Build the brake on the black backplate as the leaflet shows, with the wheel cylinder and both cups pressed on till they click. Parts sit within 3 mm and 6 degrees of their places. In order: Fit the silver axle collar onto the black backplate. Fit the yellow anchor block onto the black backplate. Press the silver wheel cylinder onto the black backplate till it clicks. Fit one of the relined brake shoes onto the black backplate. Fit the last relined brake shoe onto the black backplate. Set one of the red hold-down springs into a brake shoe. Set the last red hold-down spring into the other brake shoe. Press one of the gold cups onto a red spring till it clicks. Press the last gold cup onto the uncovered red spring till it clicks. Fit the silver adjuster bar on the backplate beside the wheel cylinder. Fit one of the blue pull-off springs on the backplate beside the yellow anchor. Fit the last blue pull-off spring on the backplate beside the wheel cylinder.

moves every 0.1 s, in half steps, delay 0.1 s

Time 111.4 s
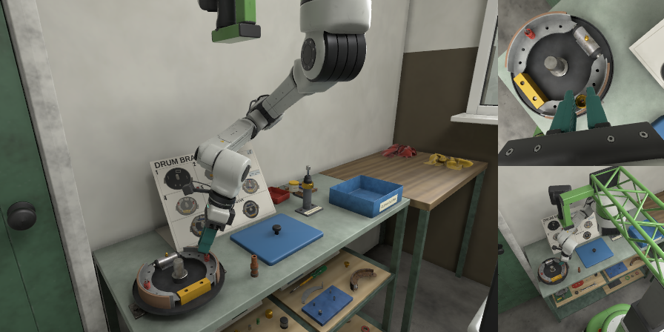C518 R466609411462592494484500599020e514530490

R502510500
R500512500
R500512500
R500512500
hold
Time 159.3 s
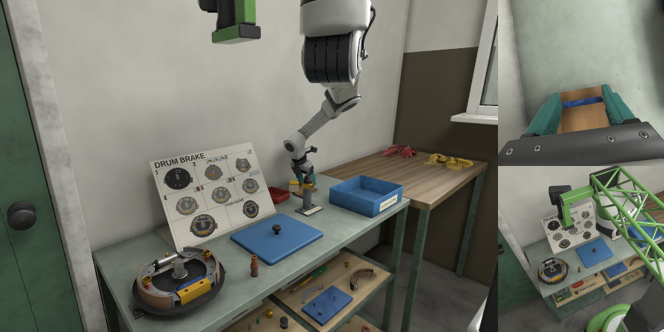C518 R566621566533590527563501422065e578518494

R456424444498488500500
R441422426498482500500
R437422419498476500500
R434424416498474500500
R434424416498474500500
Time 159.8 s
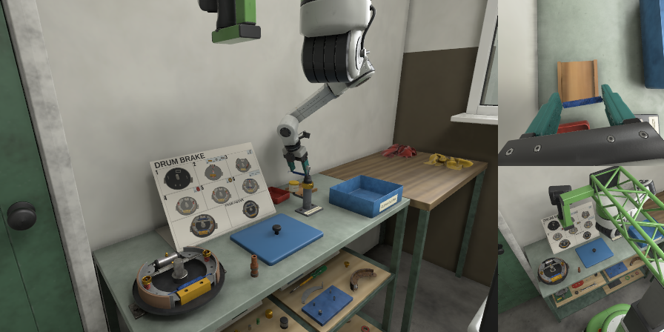C518 R553602549529590532574500433065e588498494

R432422416500474500500
R434422416500474500500
R432422416498474500500
R432426416498474500500e479436501
R426436413500472500500e468446507
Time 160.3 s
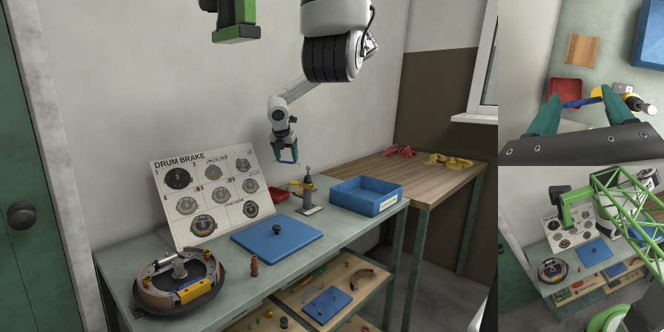C518 R535581527520590538588500453065e588480493

R423452408500472500500e458464513
R422484405498470500500
R420512403498468500500
R419526401500468500500
R417526400500470500500e399546536
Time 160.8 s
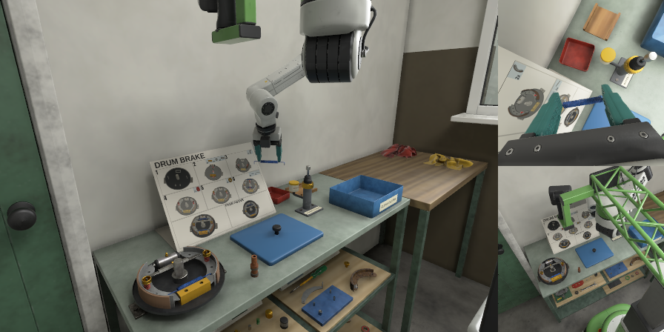C518 R515576503509590542598500478065e576474497

R419528399500470500500
R419528399500468500500
R419528399500468500500
R419528401500468500500
R419528399500468500500e363558490
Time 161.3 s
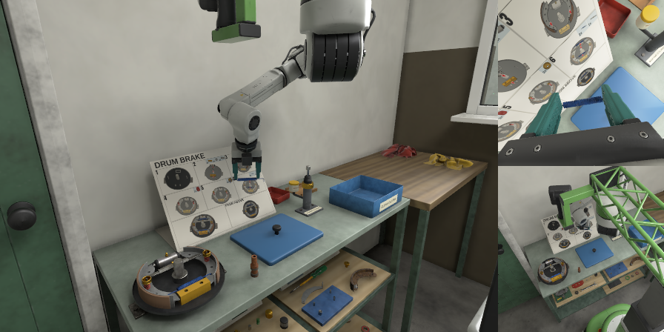C518 R493583476497590543600500507065e548489504

R419528399500468500500e363554480
R419528399500470500500e370556469
R419526399500470500500e375554456
R419528399500468500500e379546447
R419528399498468501500e390542437
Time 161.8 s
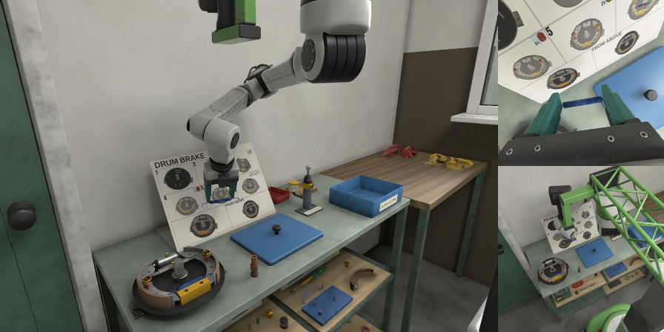C518 R472591450486590541594499534065e513505498

R419528399498468501500e399538433
R421526399500468502500e406534428
R422526397500470500500e412532421
R423530401500474500500e420530419
R434542416500484502500e439536426
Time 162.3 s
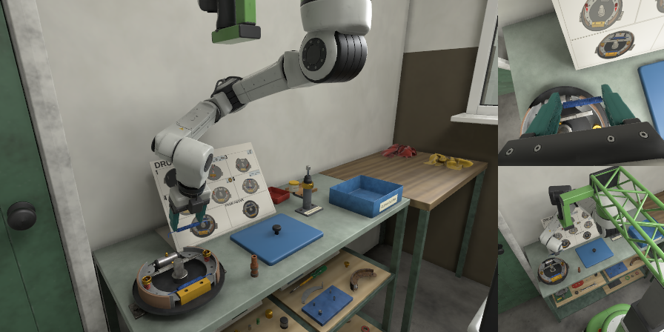C518 R451599423475590535581499559065e486515479

R450554435498494501500e460542435
R472558462
R491552488
R500532500
hold
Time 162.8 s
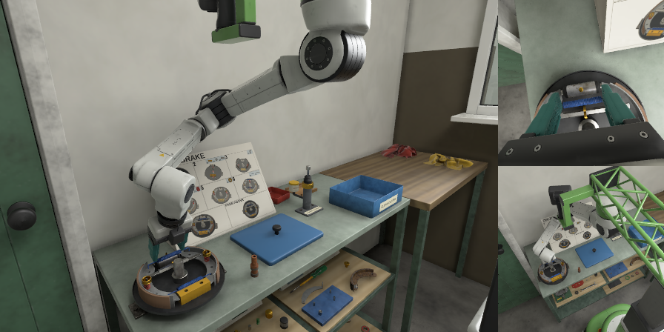C518 R442612411473590533578500563065e476524465

hold
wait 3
R500498502
hold
hold
hold
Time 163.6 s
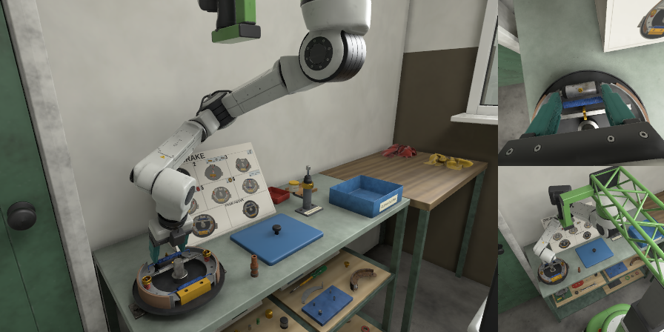C518 R442612411473590533578500563065e477525465

R500500500
R500502500
R500506502
R500510502
R500512500
R500510498
R500512500
